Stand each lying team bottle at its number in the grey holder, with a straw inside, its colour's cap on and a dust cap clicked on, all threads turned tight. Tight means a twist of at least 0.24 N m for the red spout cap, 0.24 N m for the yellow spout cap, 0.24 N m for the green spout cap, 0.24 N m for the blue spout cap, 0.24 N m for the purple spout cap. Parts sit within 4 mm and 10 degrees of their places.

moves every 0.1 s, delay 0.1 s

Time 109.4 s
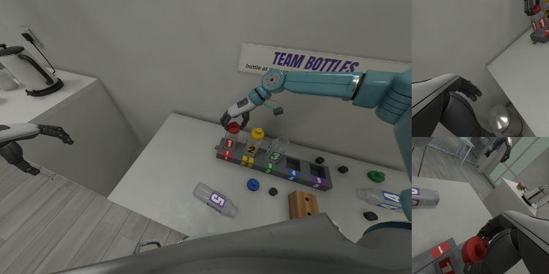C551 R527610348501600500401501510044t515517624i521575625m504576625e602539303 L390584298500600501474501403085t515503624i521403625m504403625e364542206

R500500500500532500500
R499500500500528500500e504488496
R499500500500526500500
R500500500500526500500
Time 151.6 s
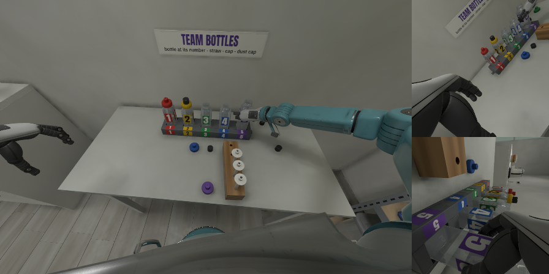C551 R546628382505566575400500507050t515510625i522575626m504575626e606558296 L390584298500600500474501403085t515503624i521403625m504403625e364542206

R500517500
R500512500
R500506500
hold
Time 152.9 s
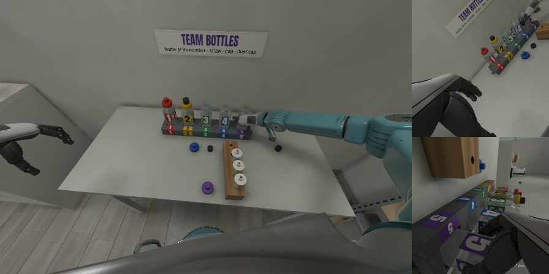C551 R546633382505566575400500507050t515510625i521575626m504576626e604561297 L390584298500600501474501403085t515503624i521403625m504403625e364542206

Rt500499500m500501500
Rt500499500i501502500m500502500
R499498498t500498500i500502500m500502500
R498489487t500495500i500507500m500507500
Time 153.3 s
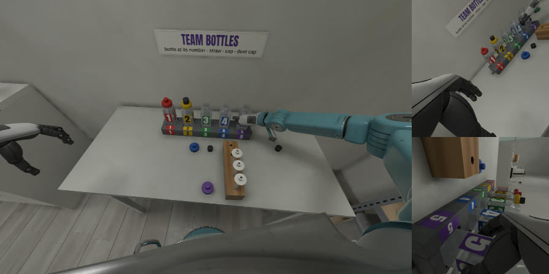C551 R546633382505566575400500507055t515508625i522577626m504577626e604561297 L390584298500600500474501403085t515503624i521403625m504403625e364542206

R498479473499500500500t500494500i500510500m500510500
R499471463497499499500t500497500
R498469457494497499500t500501499m500504499
R498470456489494499500t500504499
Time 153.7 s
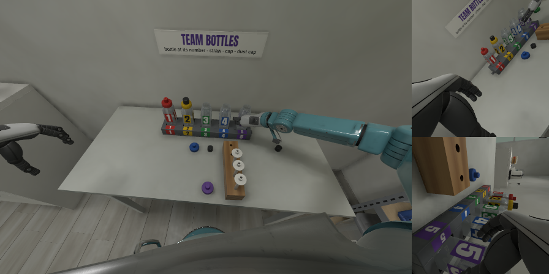C551 R546625372505567574400501506069t515502625i522587626m504587626e612563288 L390584298500600501474501403085t515503624i521403625m504403625e364542206

R498471457485492498500t500503500
R496472457483491497500
R494473456482489496500
R492473456483488496500
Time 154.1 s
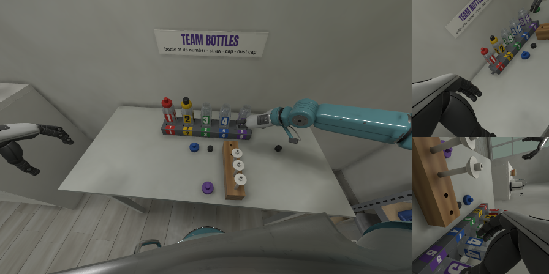C551 R544611350501582558400505494067t515506624i522588626m504587625e621549281 L390584298500600501474501403085t515503624i521403625m504403625e364542206

R490474457484488496500
R488476458484488496500
R487476458484488496500
R486477459485487496500
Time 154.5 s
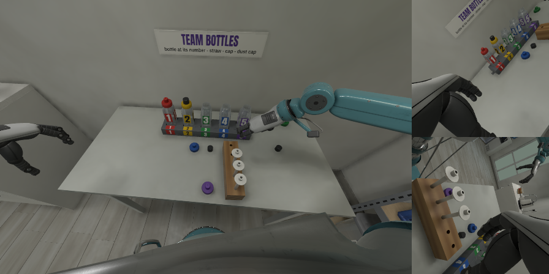C551 R541602333498592540403508477066t515506624i522588626m504587625e621546281 L390584298500600501474501403085t515503624i521403625m504403625e364542206

R485477459485486496500
R483479459486485496500
R483483459487485496500
R483490460487486497500
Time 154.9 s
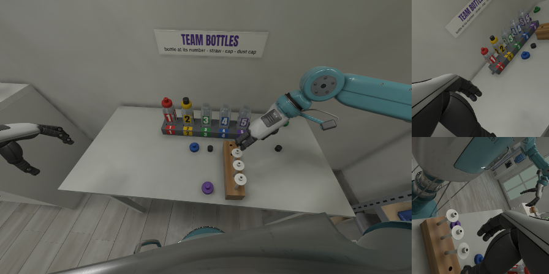C551 R534591312498598518412507454066t515506624i522588626m504587625e617543287 L390584298500600500474501403085t515503624i521403625m504403625e364542206

R484500461488486498500e487500517
R487515468490488498500
R490527476493491499500
R494533486496495500500
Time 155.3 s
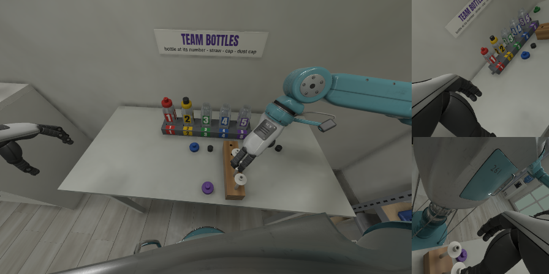C551 R528594296500600502422502437066t515506624i522588626m504587625e612546293 L390584298500600501474501403085t515503624i521403625m504403625e364542206

R498531494498498500500
R500519498
R500506500
hold
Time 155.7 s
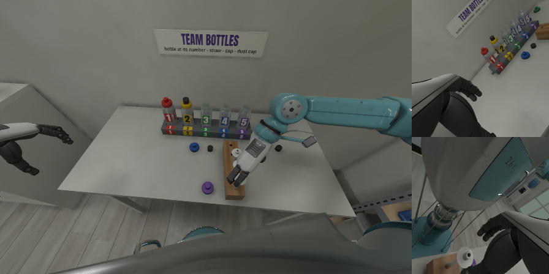C551 R527604293500600499424500435066t515506624i522588626m504587625e611549293 L390584298500600501474501403085t515503624i521403625m504403625e364542206

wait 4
R499499500
hold
R500500500
hold
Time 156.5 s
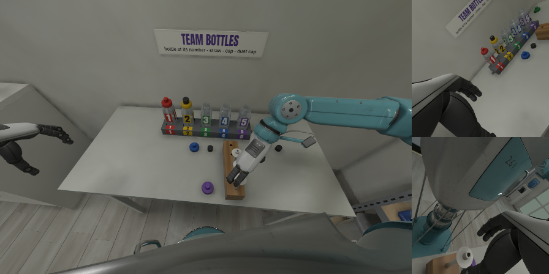C551 R527604293500600500424500435066t515506624i522588626m504587625e611549294 L390584298500600500474501403085t515503624i521403625m504403625e364542206

R500502500t500502500i499499499m500497500
R500509500t500505500i499497499m500495500
R500516500i500496500m500495500
R501517500t500504500i500494500m500495500
R501514500501499501500t499504500i500494500m500495500
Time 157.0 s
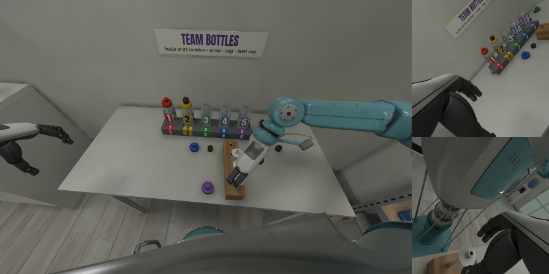C551 R527609293500600499424500435058t516510624i521584625m504583625e611552293 L390584298500600500474501403085t515503624i521403625m504403625e364542206

R500508500t499504500i500495500m500495500
R500503500500500500500t500504500i500495500m500495500
Rt500504500i500495500m500495500
Rt500504500i500495500m500495500
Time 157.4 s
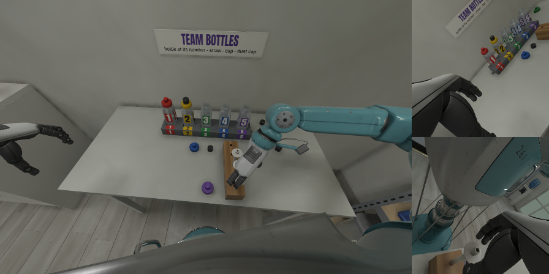C551 R527612293500600500424500435047t515515624i521577625m504576625e611553293 L390584298500600501474501403085t515503624i521403625m504403625e364542206

Rt500504500i500495500m500495500
Rt500504500i500495500m500495500
Rt500504500i500495500m500495500
Rt500505500i500495500m500495500
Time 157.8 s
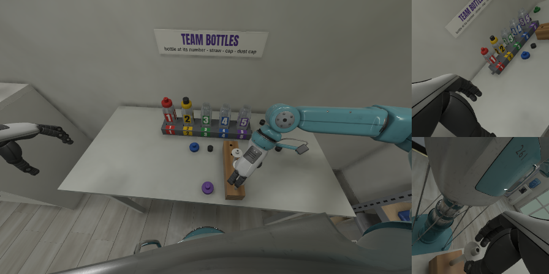C551 R527612293500600500424500435036t515519625i521571625m504570625e611553293 L390584298500600501474501403085t515503624i521403625m504403625e364542206

Rt500505500i500495500m500495500
Rt500505500i500495500m500495500
Rt500505500i500495500m500495500
Rt500505500i500495500m500495500
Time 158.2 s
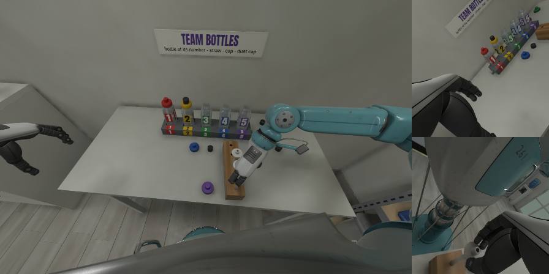C551 R527612293500600500424500435025t515525625i521565625m504564625e611553293 L390584298500600501474501403085t515503624i521403625m504403625e364542206

Rt500505500i500495500m500495500
Rt500505500i500495500m500495500
Rt500505500i500495500m500495500
Rt500505500i500495500m500495500
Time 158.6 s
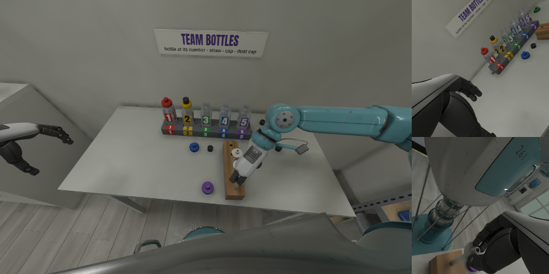C551 R527612293500600500424500435013t515531625i521559625m504558625e611553293 L390584298500600501474501403085t515503624i521403625m504403625e364542206

Rt500505500i500495500m500495500
Rt500501500i500497500m500497500
Rt500506498i500497499m500499499
Rt501512496i500494497m500498498
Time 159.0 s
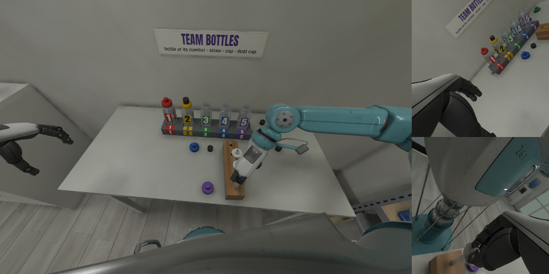C551 R527611293500600500424500435008t515532625i521555626m504554626e611553293 L390584298500600501474501403085t515503624i521403625m504403625e364542206

R500499500t501516495i499492497m500497498
R500490500t501514496i499492497m500496498
R500478500t501512497
R500463500t501509497i499493497e501483501
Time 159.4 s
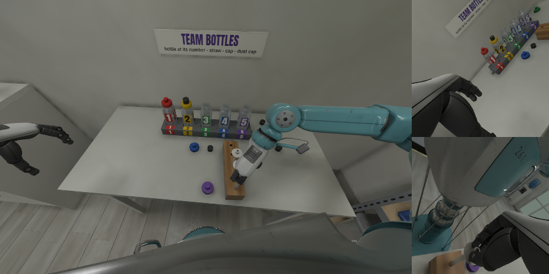C551 R527609293500600500424500434005t515535624i521556626m504555625e611551293 L390584298500600500474501403085t515503624i521403625m504403625e364542206

R500453500e503477501
R500447501
R501450501t501511497i500492498
R501469501t501512496i500491497
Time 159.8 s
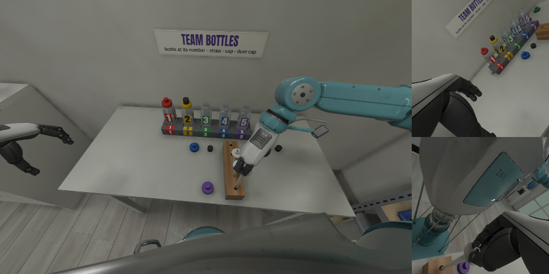C551 R527588294499600500424500435006t515534624i521556625m504554625e612542294 L390584298500600500474501403085t515503624i521403625m504403625e364542206

R500489501t501514496m500495498
Ri499491496
hold
hold
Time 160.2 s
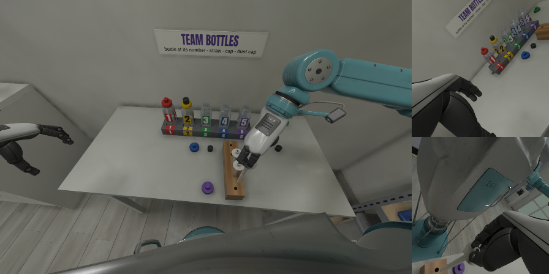C551 R527583294500600500424500435005t515535624i521555625m503554625e611541294 L390584298500600500474501403085t515503624i521403625m504403625e364542206

hold
R500501500
hold
R500501500
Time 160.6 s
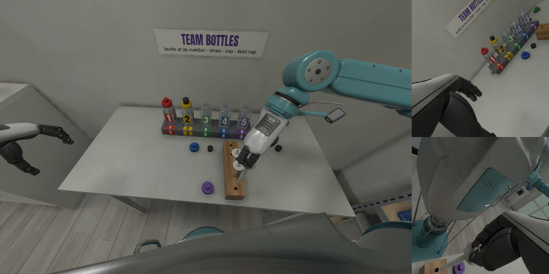C551 R527583294500600500424500435005t515535624i521555625m503554625e611541294 L390584298500600501474501403085t515503624i521403625m504403625e364542206

hold
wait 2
R501477503498504500500
R502454506496507499500
R503446510494511499500
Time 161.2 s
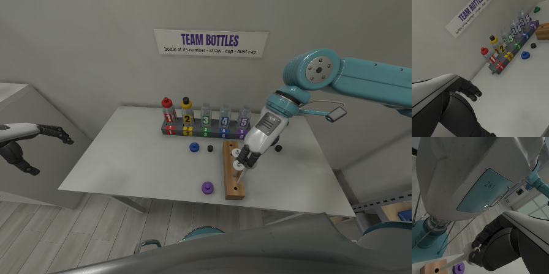C551 R528577295500600498422498438005t515535624i521555625m503554625e611538294 L390584298500600500474501403085t515503624i521403625m504403625e364542206

R504448514493515499500e501481498
R507452521493516500500e500482498
R510457528494516500500e501486498
R512471535495515501500
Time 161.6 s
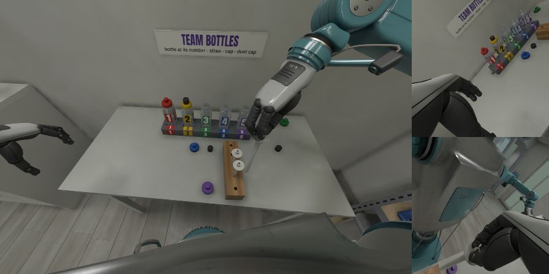C551 R529557300499599490412494453005t515535624i521555625m503554625e611533294 L390584298500600501474501403085t515503624i521403625m504403625e364542206

R513484540496514501500
R514496545498515500500
R515502550499516500500
R515505552500516501500
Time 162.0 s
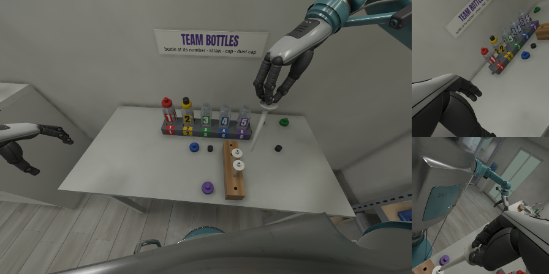C551 R535549320494599484403491478005t515535624i521555625m503554625e610531294 L390584298500600501474501403085t515503624i521403625m504403625e364542206

R514506553502517500500e495499505
R512507553504517499500e493496506
R510506553505517499500
R509507553505516498500
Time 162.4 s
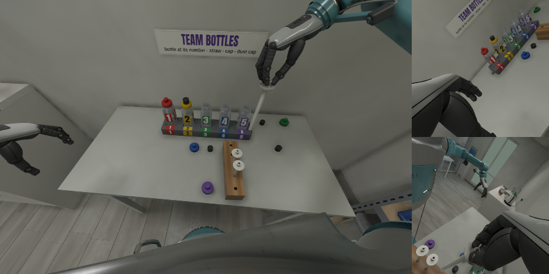C551 R541552343491599488400491502005t515535624i521555625m503554625e607531298 L390585298500600501474501403085t515503624i521403625m504403625e364542206

R509507553506516497500
R508508553507516496500
R507509552508515495500e480496515
R506513549506511496500e476495516
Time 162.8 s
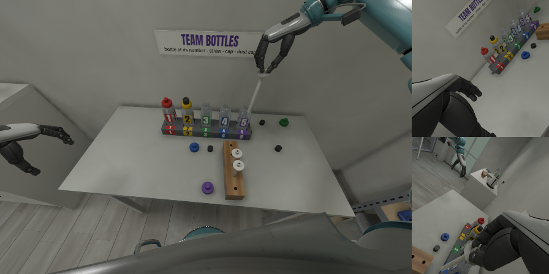C551 R545555366493600497403494525005t515535624i521555625m503554625e599530304 L390585298500600500474501403085t515503624i521403625m504403625e364542206

R505515544504506497500
R503518530503503498500
R501518515
R501511506t502511496i499492497m501496498
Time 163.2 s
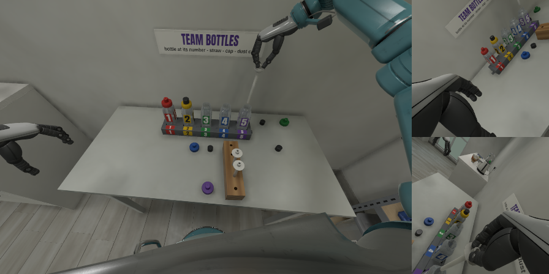C551 R547561381496600502406496533005t515535624i521555625m503554625e590531309 L390584298500600500474501403085t515503624i521403625m504403625e364541206

R500504502t501509497i499493497m501497498
hold
Ri500493498
Rm500497499
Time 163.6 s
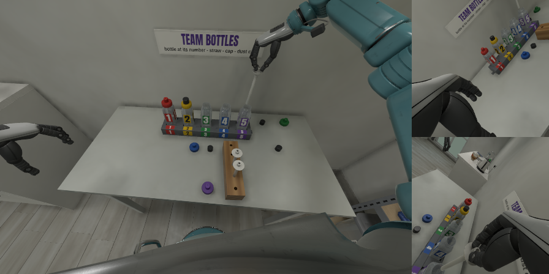C551 R547563382497600503406496533006t515534624i521555625m504554625e590531309 L390584298500600501474501403085t515503624i521403625m504403625e364542206

R500501501499500498500
R499503502497500497500
R498507501
R499513500499500499500
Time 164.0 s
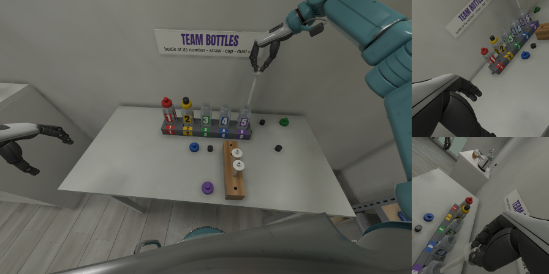C551 R547564382499600501406499533005t515534624i522555626m504554625e587531310 L390584298500600500474501403085t515503624i521403625m504403625e364542206

R500523500
R501533500
R500541501
R500546501
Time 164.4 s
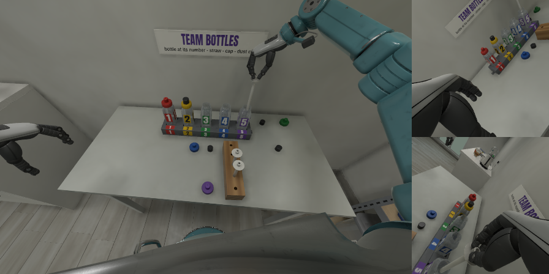C551 R547576382500600500406500533005t515534624i522555626m504554625e589538310 L390584298500600501474501403085t515503624i521403625m504403625e364542206

R500548500e503520498
R500547500e501518498
R500540500
R500533500
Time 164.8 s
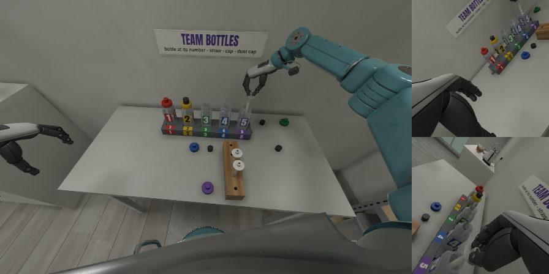C551 R547593383500600500406500533005t515534624i522555626m504554625e590544310 L390584298500600501474501403085t515503624i521403625m504403625e364542206

R500522500
R500515500
R500511500
R500510500
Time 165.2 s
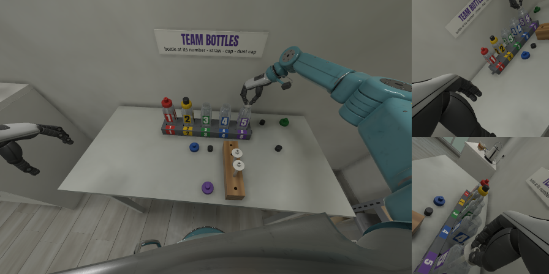C551 R547604383500600500406500533005t515534624i522555626m504554625e589550310 L390584298500600501474501403085t515503624i521403625m504403625e364542206

R500506500
hold
Rt502510497i499492497
hold
Rt502507498i499495498
R500499500t500502500i500498500m500499500
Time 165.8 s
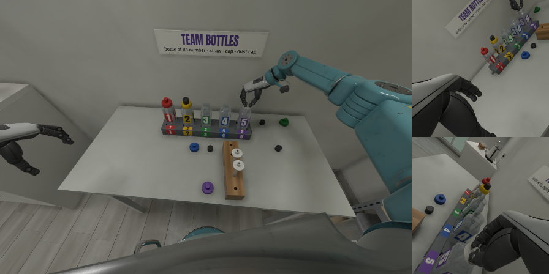C551 R547607383500600500406500533005t515534624i521555626m504554625e588551310 L390584298500600501474501403085t515503624i521403625m504403625e364542206

Rt500499500i500501500m500501500
R500499500t500499500i500501500m500502500
R500497500t500499500i500502500m500502500
R500486499t500498500i500503500m500503500
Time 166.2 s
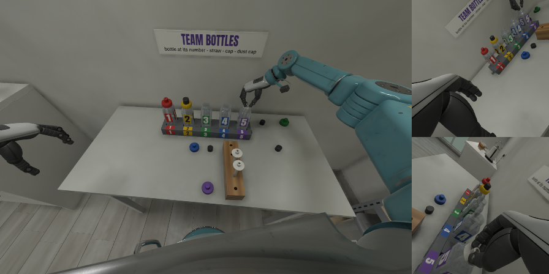C551 R547607382500600500406500533008t515532625i521556626m504555625e588551310 L390584298500600500474501403085t515503624i521403625m504403625e364542206

R498475495t500495500i500508500m500508500
R495474483500497500500t500490500i500513500m500513500
R491480470500494500500m500512500e526488486
R487490459500490500500t500495500
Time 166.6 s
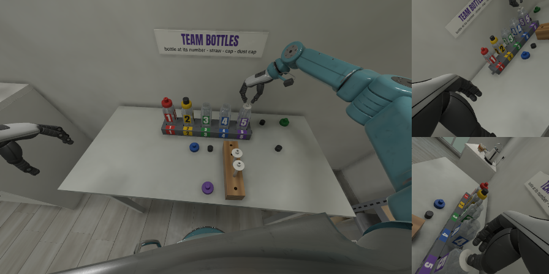C551 R545597378500600501405500530026t515525625i521567626m504566625e596546306 L390584298500600501474501403085t515503624i521403625m504403625e364542206

R485498452500487500500
R484504449500486500500
R484506448499486500500
R484507449499486500500e515500487
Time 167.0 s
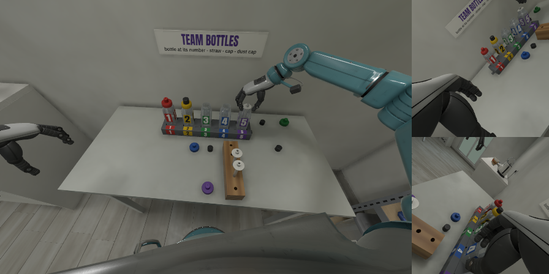C551 R539597357500600501401500512033t515522625i522570626m504571625e606546299 L390584298500600500474501403085t515503624i521403625m504403625e364542206

R483507449499485501500e512500489
R483507449499485501500e510502490
R484508449499486500500e507504492
R485508453499489500500e507501493
